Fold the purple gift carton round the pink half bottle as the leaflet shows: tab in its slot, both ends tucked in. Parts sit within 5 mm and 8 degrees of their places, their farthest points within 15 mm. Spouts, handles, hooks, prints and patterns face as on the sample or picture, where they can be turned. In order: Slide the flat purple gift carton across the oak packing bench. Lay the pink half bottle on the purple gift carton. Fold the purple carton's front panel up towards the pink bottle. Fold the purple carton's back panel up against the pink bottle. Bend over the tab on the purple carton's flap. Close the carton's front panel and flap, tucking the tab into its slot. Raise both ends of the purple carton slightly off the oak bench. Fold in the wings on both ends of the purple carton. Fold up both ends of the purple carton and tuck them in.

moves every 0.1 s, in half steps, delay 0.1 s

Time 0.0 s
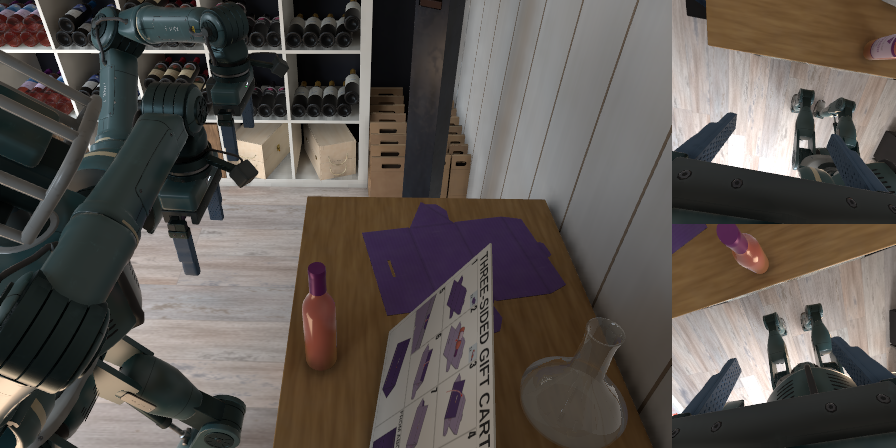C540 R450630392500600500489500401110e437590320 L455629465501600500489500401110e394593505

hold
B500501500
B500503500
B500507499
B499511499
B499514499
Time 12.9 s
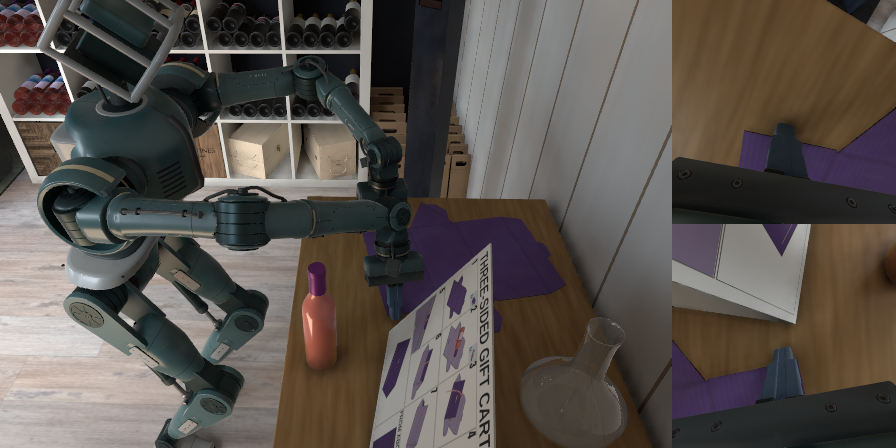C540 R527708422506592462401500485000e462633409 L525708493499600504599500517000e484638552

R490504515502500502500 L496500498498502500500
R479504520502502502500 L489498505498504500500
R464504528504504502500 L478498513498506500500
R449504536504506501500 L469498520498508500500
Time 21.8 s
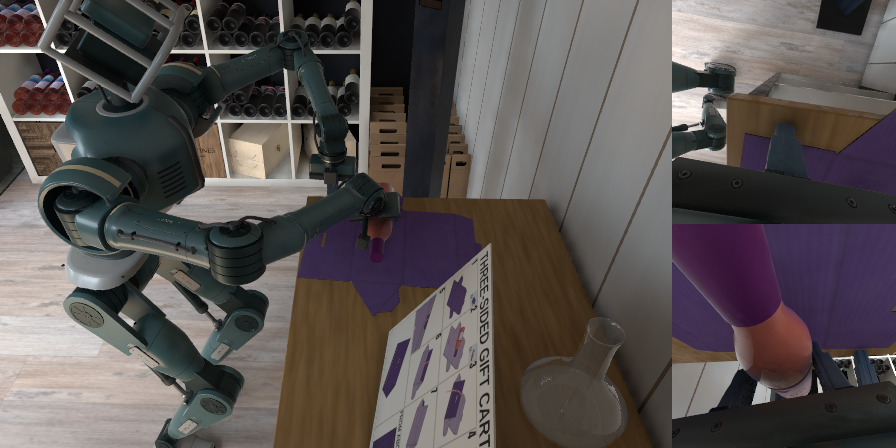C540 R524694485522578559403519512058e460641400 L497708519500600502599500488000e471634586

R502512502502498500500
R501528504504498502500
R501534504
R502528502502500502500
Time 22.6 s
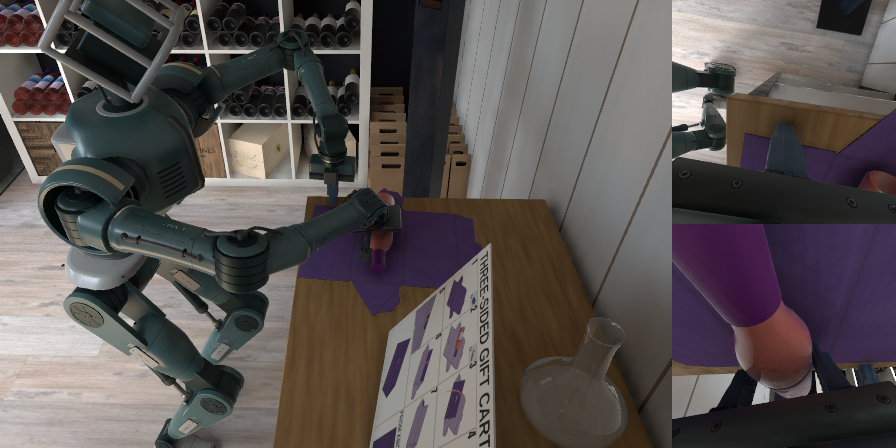C540 R525704486520577561402517511058e461648402 L497708519500600503599501488000e471634586

hold
hold
hold
hold
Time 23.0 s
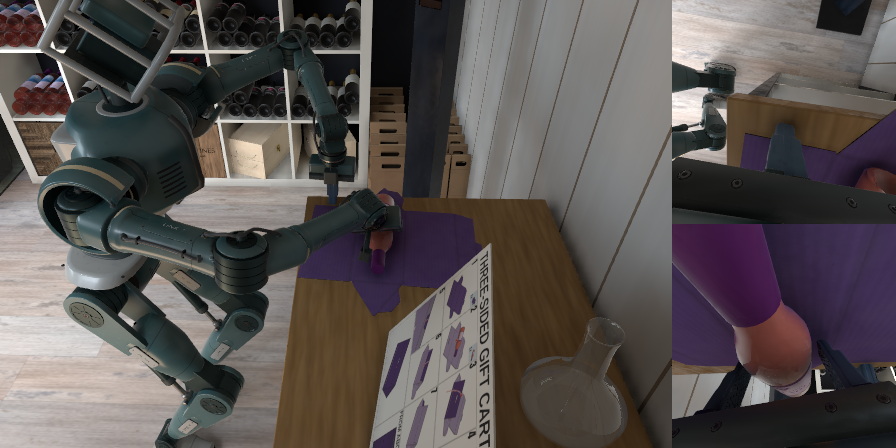C540 R525703486520576561402517511078e461648401 L497708519500600503599500488000e471634586

hold
R496482483
R490460466
R486438452
R479432445498500502500
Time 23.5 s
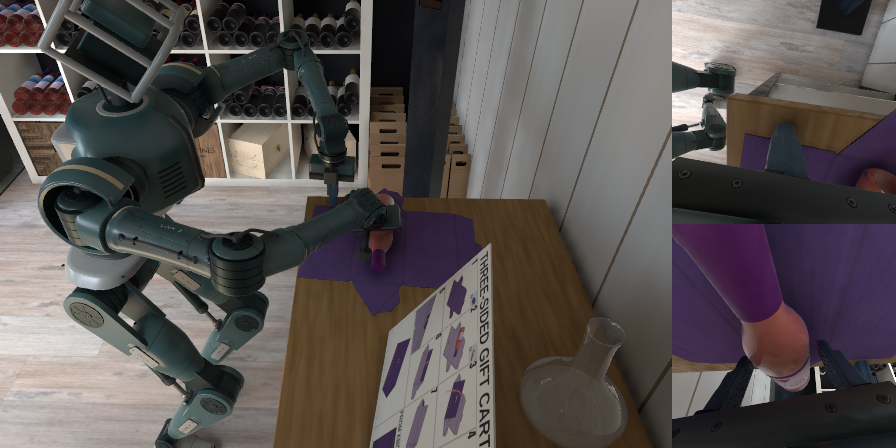C540 R524699483520576561402517511078e459646398 L497708519500600502599500488000e471634586

R470436438492500503500
R458446436485502506460
R449470443475502509460e472442470
R442490452468502512460e479440487
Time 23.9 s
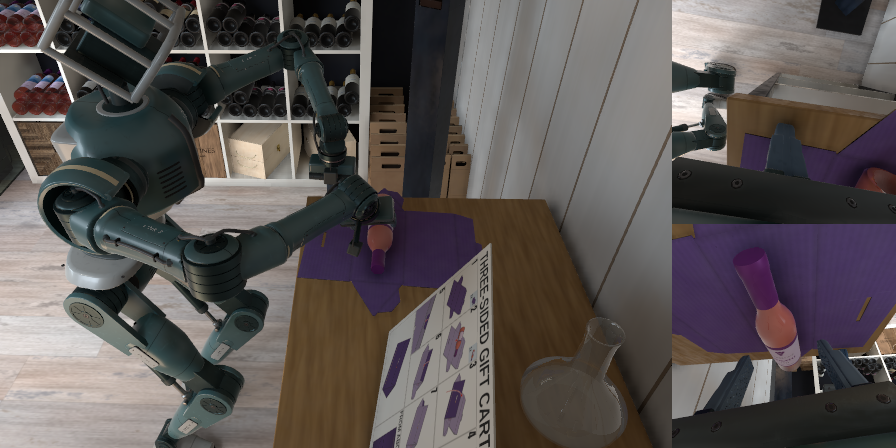C540 R517686470519580557402516511078e453637388 L497708519500600502599500488000e471634586

R441502458466504514500e484448496
R441504458466504514500
R441508458466502512460
R441512458466502512460
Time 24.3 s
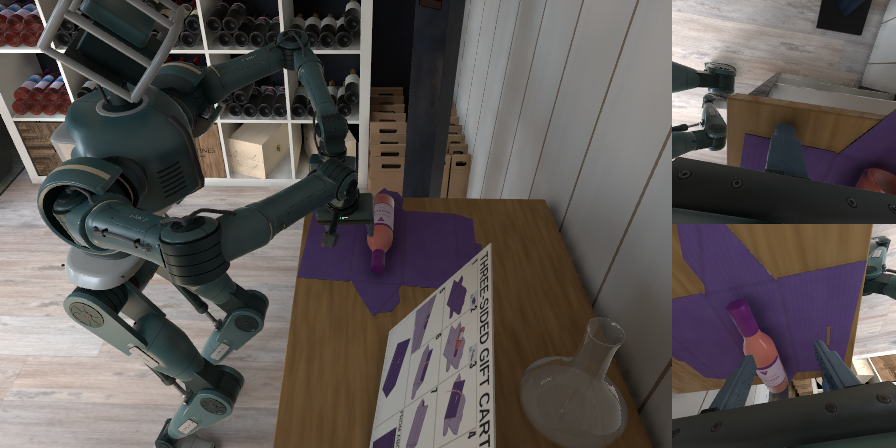C540 R505685461513592536401510511066e448626385 L497708519500600502599500488000e471634586

R439528456466504512460 L494500503
R437546456468504512460 L487500506
R439562458470502512461 L485500508
R445570461474502511500 L487500508
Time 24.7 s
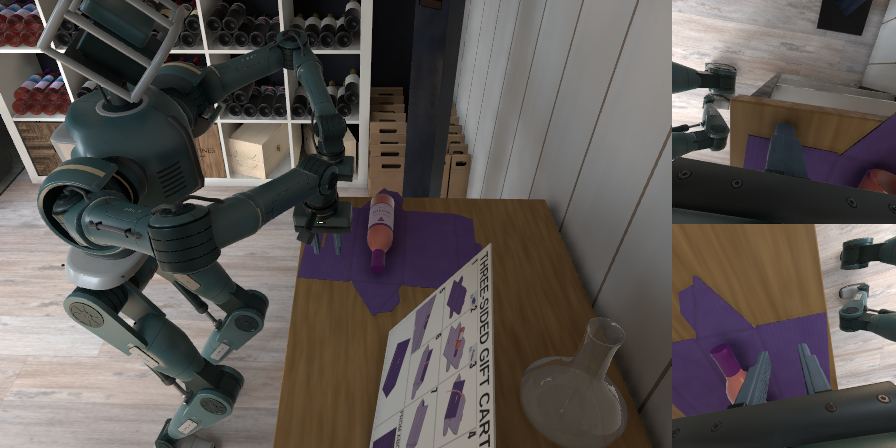C540 R492691451506599513401504511030e446621385 L496708520500600502599500488000e470634587

R459568473481502508500 L489502507
R474560487489500505500e513510512 L491504505500498500500
R488546496e512508514 L496506503
R496532499498500500500e509512507 L498506502
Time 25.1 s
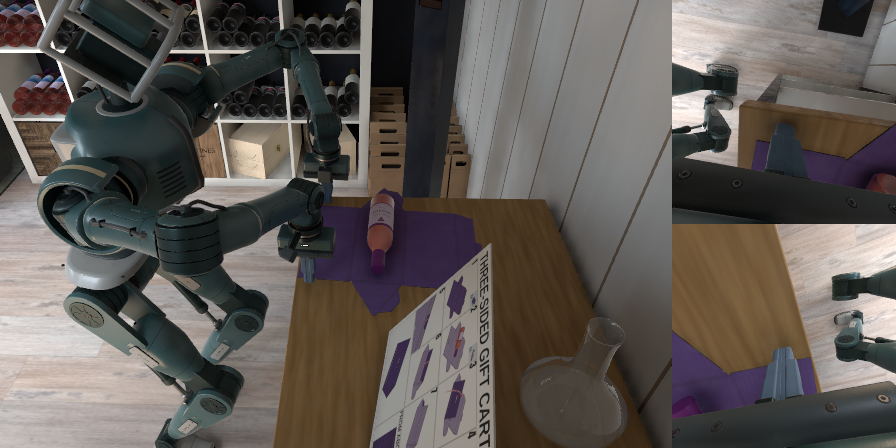C540 R483705445500600498401500512000e448623386 L493708521500600502599500488000e469634589

R500516500 L500506500
hold
hold
R500506512500500502500 L499504492
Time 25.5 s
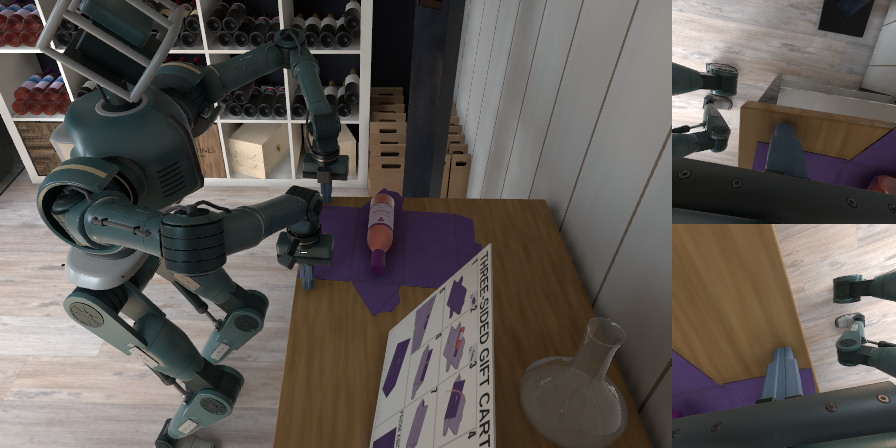C540 R482708445500600497401500512000e449624387 L493709521501600502599500489000e469634589

R499504520 L498504484
R501504526 L496504481
R501504522 L498504484500502500500
L500504488
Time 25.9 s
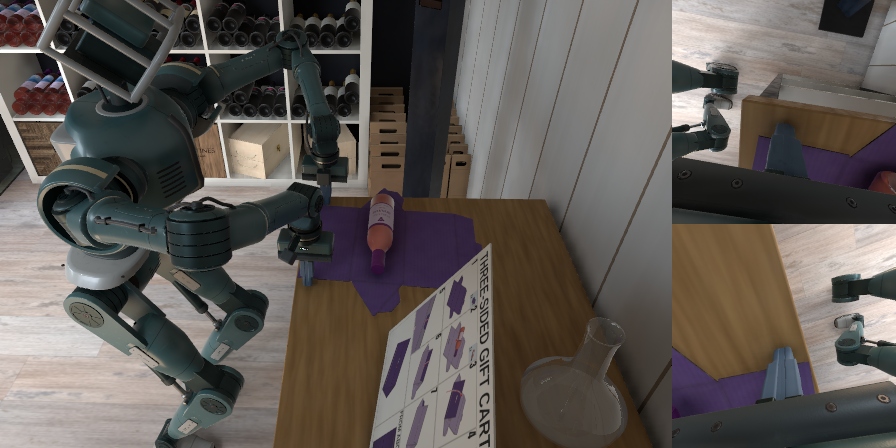C540 R482708448499600496401500512000e451624389 L493709519501600503599500489000e470634587

L499502492
R501498506 L501496494e501492496
R501490506 L501488494
R503480506 L501478494
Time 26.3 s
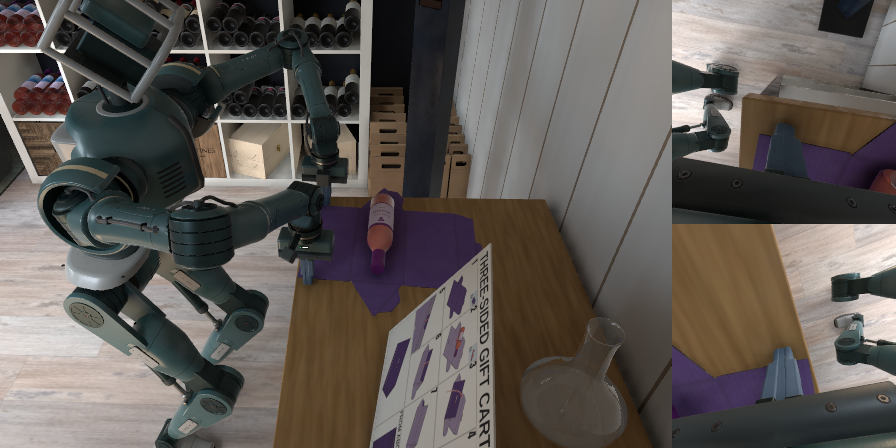C540 R482708448499600496401500512000e451624390 L493708519500600504599500488000e471633586

R503474506 L501474494
R505474507 L503474494
R505472507 L505472493
R507472507504502501500 L505472493498498500500
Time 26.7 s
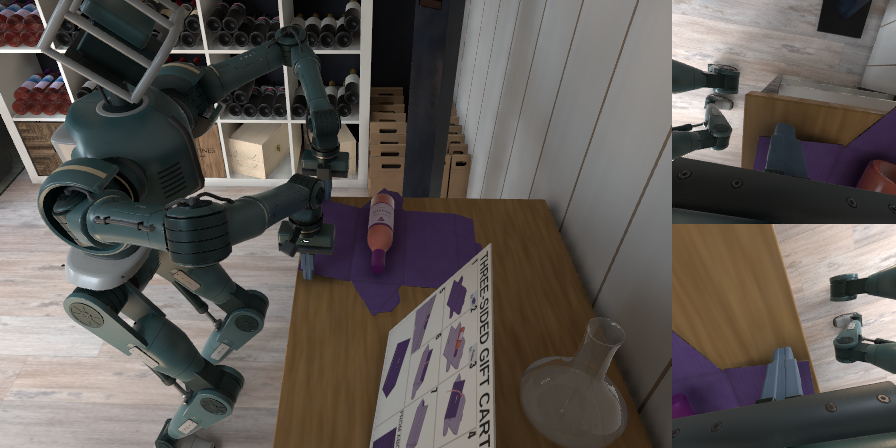C540 R483704448499600496401499512000e450622389 L493703519500600504599500488000e470631586

R509474505504504501500 L507474493496496499500
R509474505506508499500 L509474493494492499500
R511472506506512497500 L511472493494486499500
R516470504508516497500 L513472492492482501500
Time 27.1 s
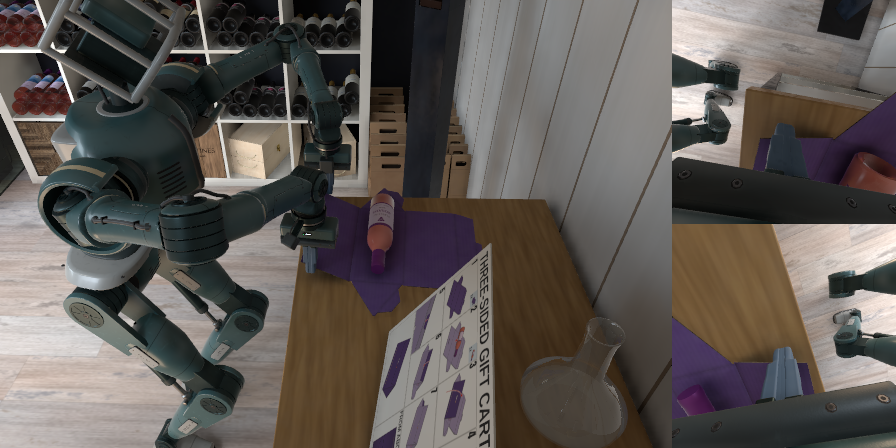C540 R485699448499600497401499517000e449621389 L495698518500600503600500493000e470629586

R520468505512522498500 L517470492488480500500
R524466503514528498500 L523466491486474502500
R530464502516532500500 L529464492485468504500
R536466503517530506500e498498498 L537466491487468510500
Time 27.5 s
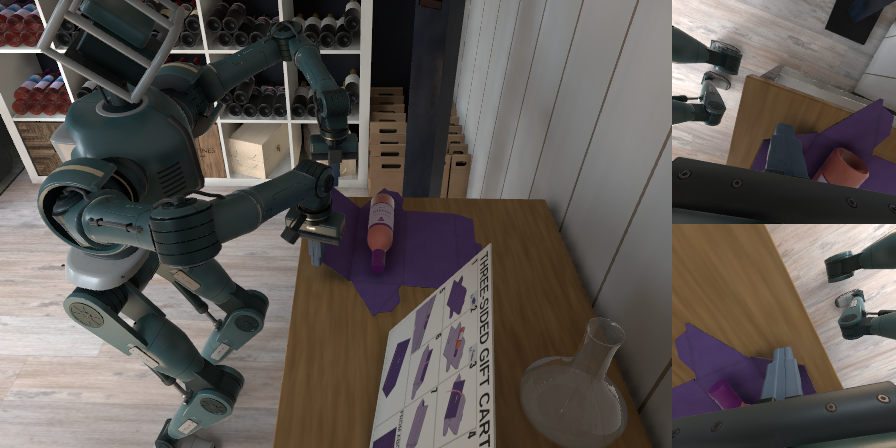C540 R489692447500600505407498536000e446619386 L499691518498600495599502513000e468628588

R542468501519526512500 L544468490488472517500
R548474500516516516500 L548474486488484519500
R552480501516506516500 L552480487488496517500
R554488501512498516500 L554488487492502515500
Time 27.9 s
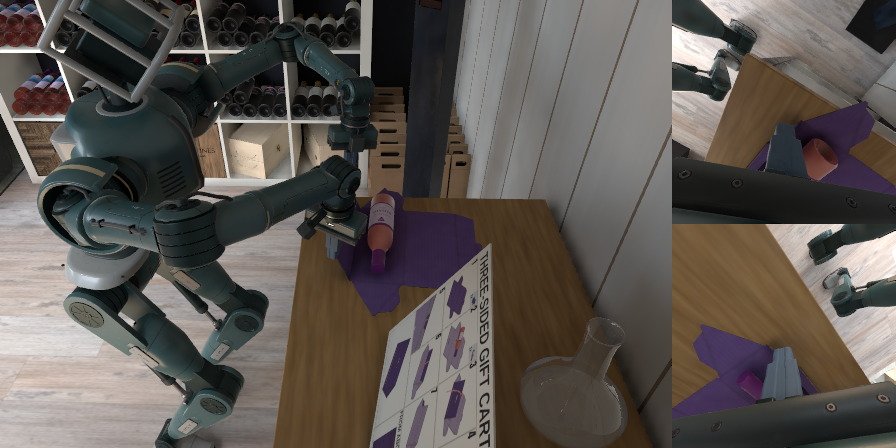C540 R497687446491598515413485547000e448621387 L508687517488599488596514525000e470628586

R557494499508496515500 L556494487496502516500e531502446
R557500499504498515500 L556500487500502516500
R551504498502498512500 L552504489500502514500
R529504492503498508500 L534504500499502508500
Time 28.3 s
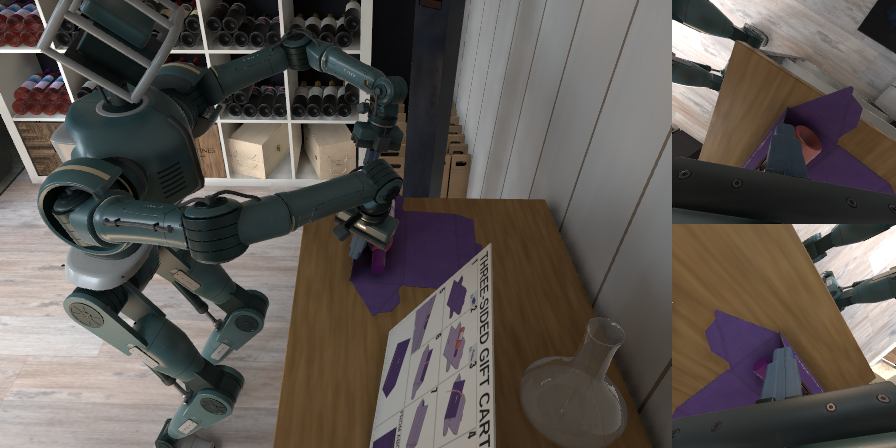C540 R509686445480596519415473544000e455626395 L519686516476596487594526523000e476629576

R510502485 L514502514
R500498486
L501500506
hold
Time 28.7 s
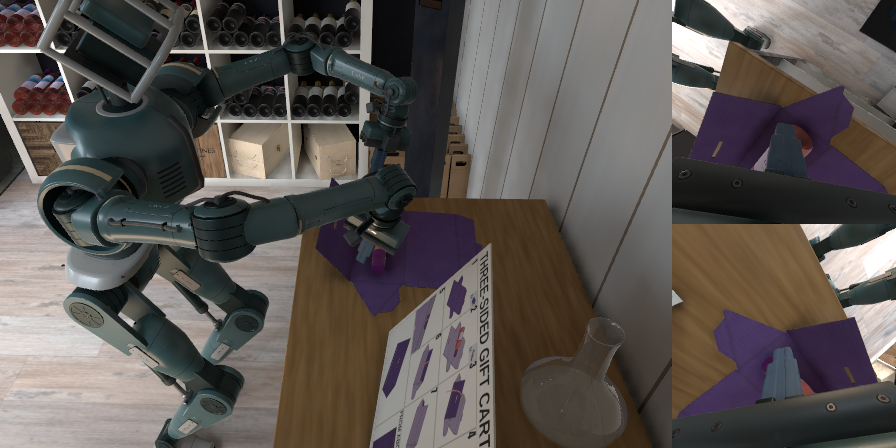C540 R511686443477595520415470543000e457628399 L521686517474596486593529522000e478631572

hold
hold
R515504496497490490500 L516502500501510490500
R529506492493480479500 L530506500503520478500
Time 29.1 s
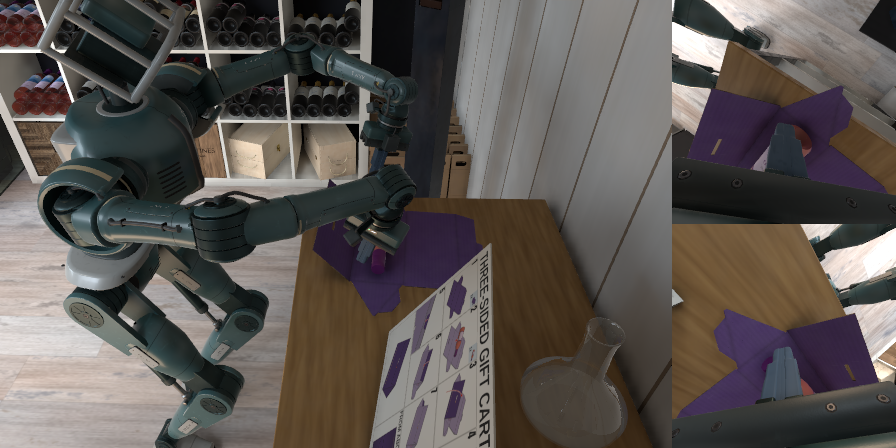C540 R511686443478596519414471543000e457628398 L522686518475596487594528522000e477631572

R536508490491476475500 L536508501503524474500
R537508491489476474500 L538508501504526472530
R540508489489476472500 L540508499502526472500
R544508490490476470500 L545510498502524470500
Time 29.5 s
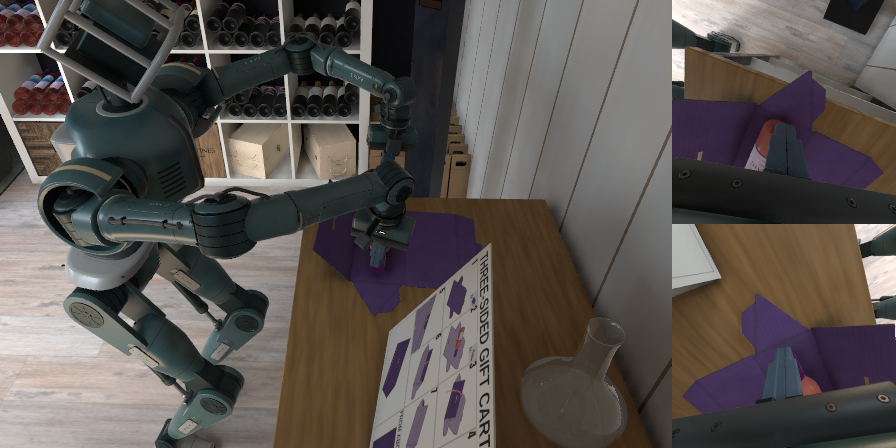C540 R519688441493599510405490529000e457627399 L530688518491599492600509504004e478630571

R550512490490480470500e499492504 L551512498502520468500
R556516491490484468500 L557516497502516466500
R564522492490492466500 L567520495502508466500
R570528491490498464500 L576524490501502464500
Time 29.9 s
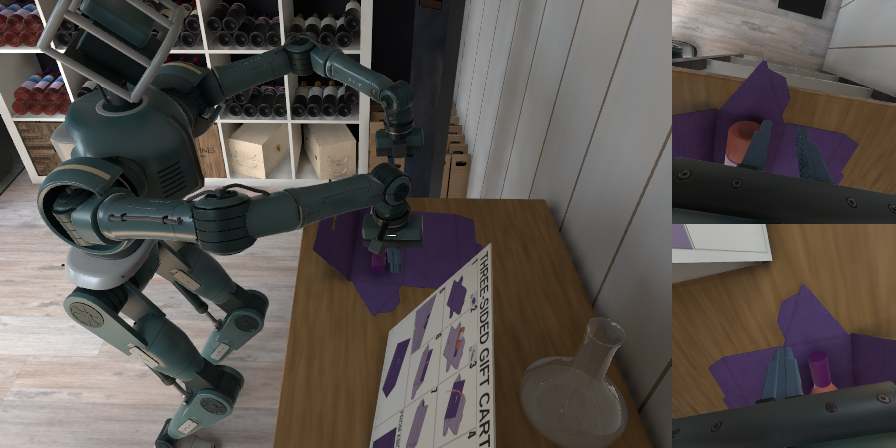C540 R530691439515599503402514515000e457626400 L541691517514599494599486491030e478631571

R574530491491502463500 L582524486499498462500
R576528490491504463500 L584524489499496462500
R576528492493506463500 L584524489499494462500e512514471
R576530492492506465500 L582526488499494464500
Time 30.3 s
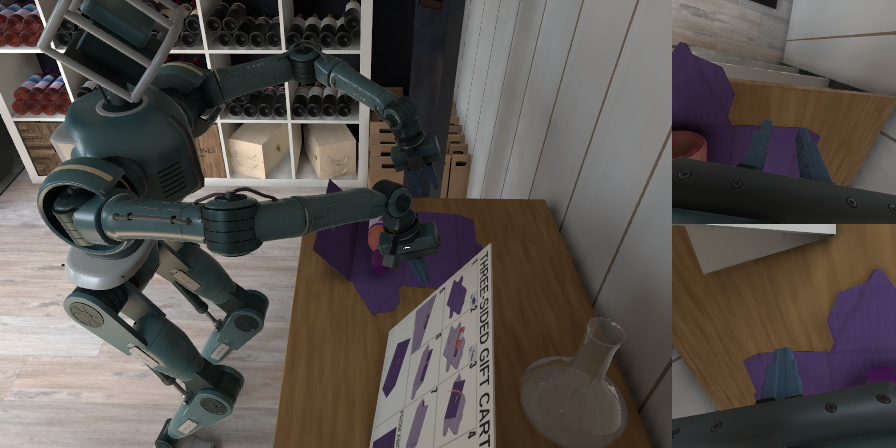C540 R546697437540592496410540515000e459630403 L559696515540592494591460492030e480634567

R563538494494504469500 L570532489498496469500
R549544498495502477500 L552542491499496476500
R526542501498502488500 L527542493
R510532501499502494500 L509532495
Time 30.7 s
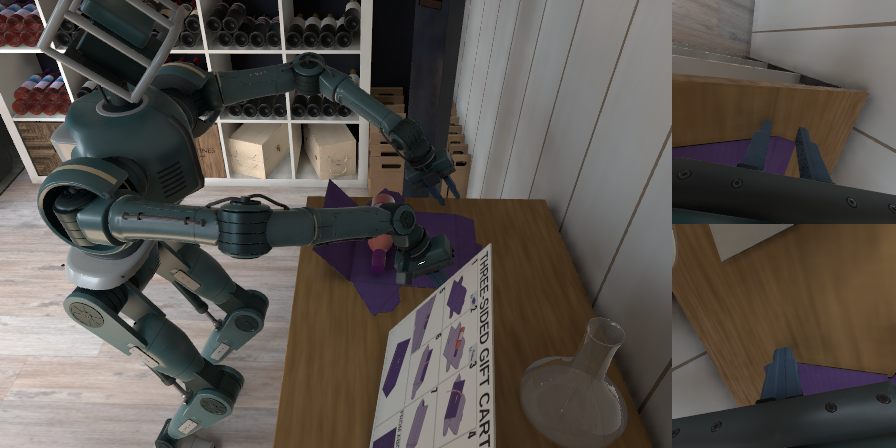C540 R558705436556582491419557515000e462636408 L572703513558582496581442494030e482639561

R500516500 L500516500
L500512500
L500512500500500500500
hold
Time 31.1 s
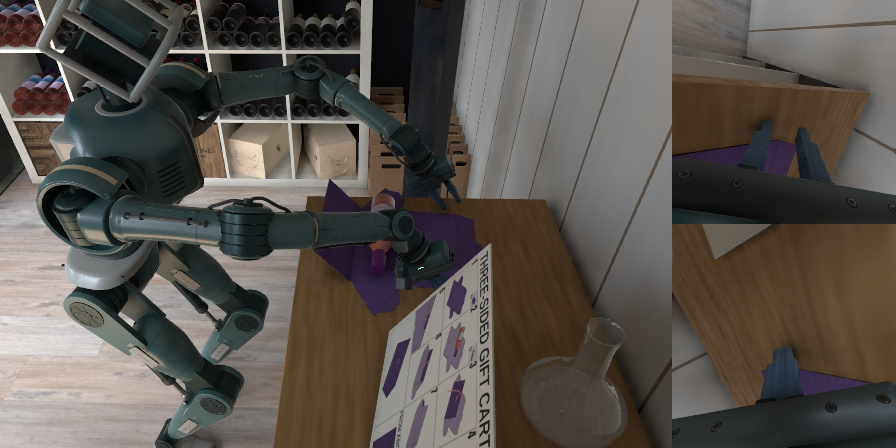C540 R558707436559580490421559515000e463639410 L572705512559581496581441494029e483641560

hold
R503506510 L499508490500500500500
R504504519 L501506480502500498500
R505504523 L499504474
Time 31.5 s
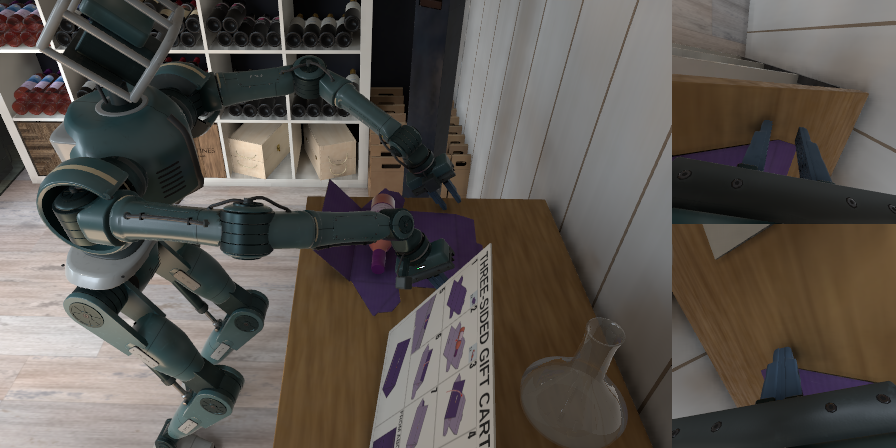C540 R558707437558581490421559515000e463639410 L572705512560580497580440494030e483641560

R504504519 L499504478
hold
R501504508502502500500 L501504494498498500500
R499500506510514499500 L498500498488488500500
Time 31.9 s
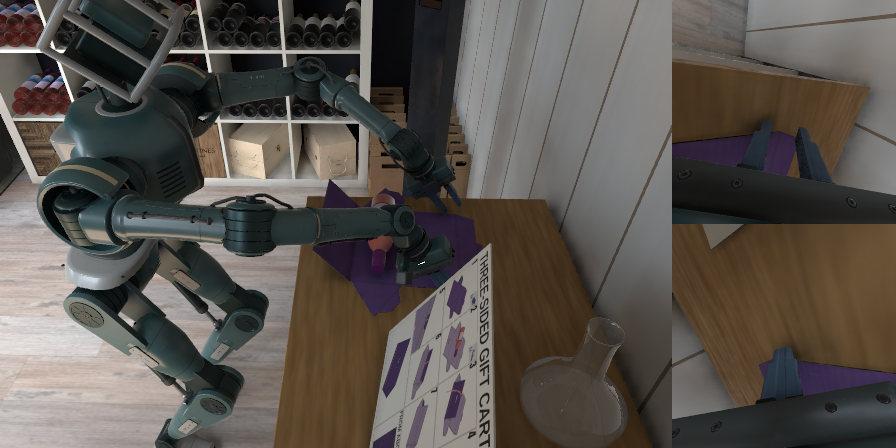C540 R559707439558581489421559515000e464639412 L572704509560580497580440493030e483641557

R497494506521524497500 L498496500480474501500
R495486505525530495500 L496488501473468503500
R495478505525530495500 L494478501475470503500
R493474507518522498500 L494476499483480504500
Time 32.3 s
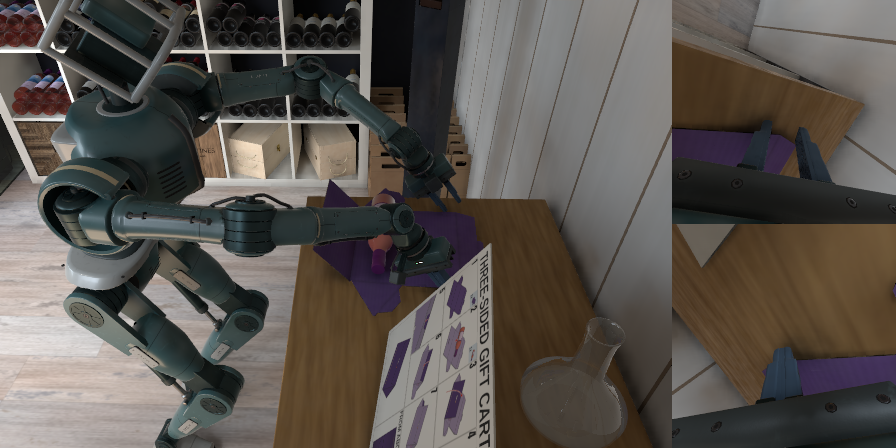C540 R558706438558581489427558536000e464638412 L571703511560580497579441515030e483641559

R493476507510512499500 L495478495493490509500
R493478507508506501500 L495480495497496510500
R493478509506504503500 L493480495497498510500
R491480509506502503500 L493480495494500511500
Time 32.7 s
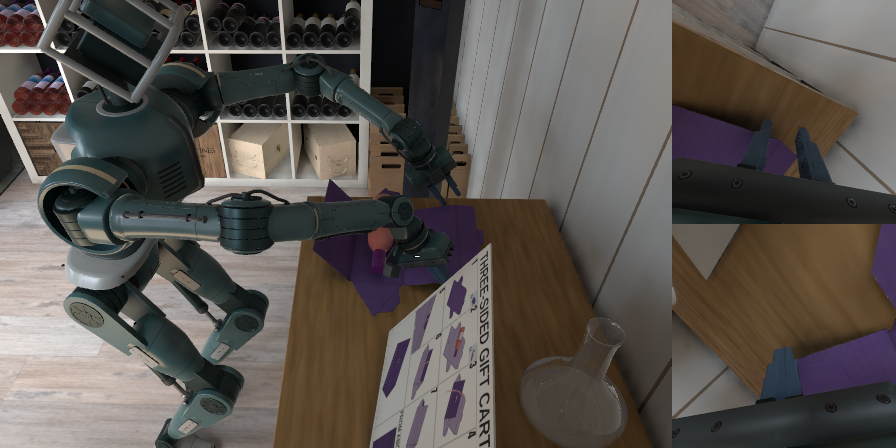C540 R557702438557581489431555547000e463636410 L570699511556583498581446523030e483639559

R491480509506500503500 L491480495493504511500
R489480509505500505500 L491480493491506511500
R489480509507500505500e498482498 L491480493491508511500
R489480509511500506500e493486489 L489480493488510513500
